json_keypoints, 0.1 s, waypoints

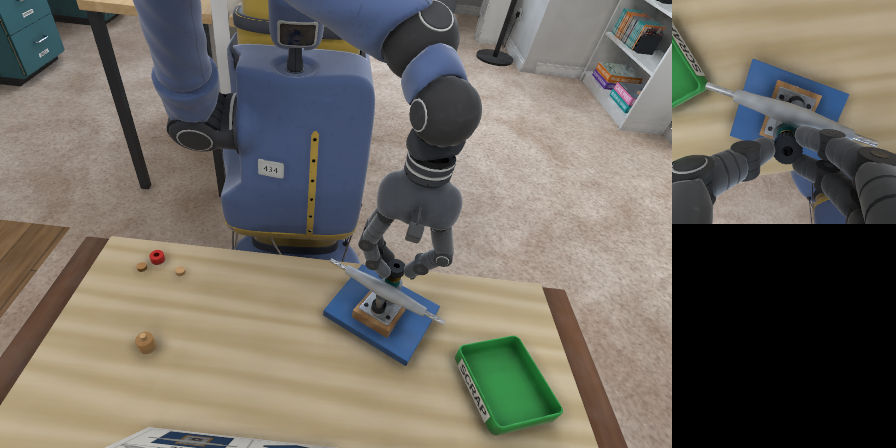R 573 198 138, -1 -1 -100, -30 -95 1, 17, tips 0 -20 176, 15 20 178, -15 20 177. Camera 1000 58 625, -72 6 -69, 0 100 8
{"arm": {"points": [574.2, 199.1, 257.6, 578.6, 216.1, 137.4, 567.5, 180.5, 137.8], "thumb": [0.0, -20.0, 175.9], "index": [15.2, 19.9, 177.6], "middle": [-15.2, 19.6, 177.3]}}

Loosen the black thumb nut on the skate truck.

{"arm": {"points": [571.5, 198.1, 258.4, 564.4, 206.7, 138.4, 576.5, 187.1, 138.5], "thumb": [0.0, -12.8, 173.1], "index": [15.2, 12.6, 175.8], "middle": [-15.2, 14.6, 176.2]}}
